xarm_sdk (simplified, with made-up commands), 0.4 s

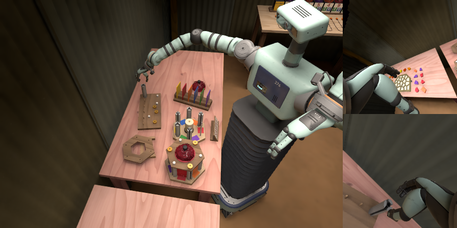R 494 -639 1038, 0 1 -100, 79 -61 0, 41, tips 12 12 104, 20 66 105, 5 66 106. L 422 341 1529, 0 0 -100, -100 0 0, 81, tips 13 10 103, 18 -89 104, 3 -90 105. Base. Camera 791 481 1987, -27 -60 -76, -90 44 -3
right.set_servo_cartesian([494.0, -638.7, 1038.0, -179.9, -0.3, 52.6])
right.set_gripper_position(430)
right.move_thumb(12.3, 12.5, 104.4)
right.move_index(20.3, 65.6, 105.1)
right.move_middle(5.0, 65.9, 105.6)
left.set_servo_cartesian([422.0, 341.0, 1529.0, -179.8, 0.0, -90.0])
left.set_gripper_position(850)
left.move_thumb(12.7, 10.3, 103.3)
left.move_index(17.8, -89.0, 104.3)
left.move_middle(3.5, -89.5, 105.2)
base.move(0.0, 0.0, 0.0)

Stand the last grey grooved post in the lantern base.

right.set_servo_cartesian([498.1, -644.1, 1015.7, -180.2, -0.2, 46.1])
right.set_gripper_position(432)
right.move_thumb(12.5, 12.2, 104.4)
right.move_index(20.3, 65.7, 105.1)
right.move_middle(4.9, 66.2, 105.5)
left.set_servo_cartesian([422.1, 341.1, 1528.9, -179.8, 0.0, -90.0])
base.move(-0.1, 0.1, 0.0)
